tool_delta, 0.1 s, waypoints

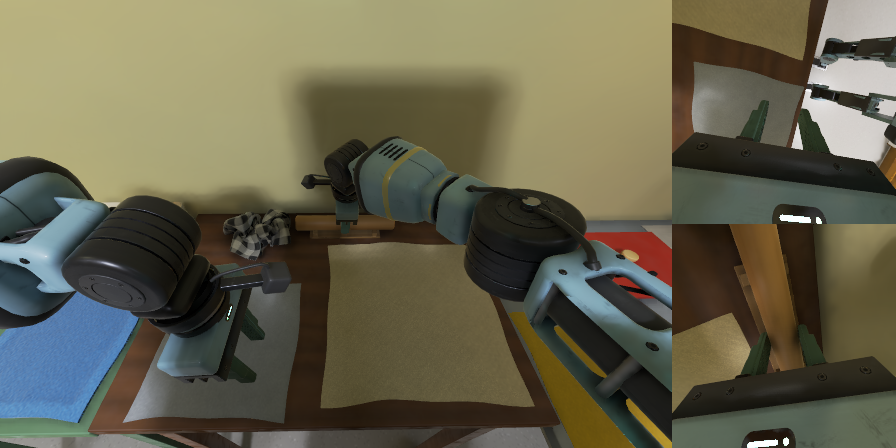R 22 482 499, -1 97 25, -1 -25 97, 39. L -113 374 137, 20 98 -1, -2 -1 -100, 43. Base. Head 0 45. Camera 1337, 0 70 71, 100 0 0

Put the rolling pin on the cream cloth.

R500500500500500500493 L500499500500501500500 B500500499 E501498
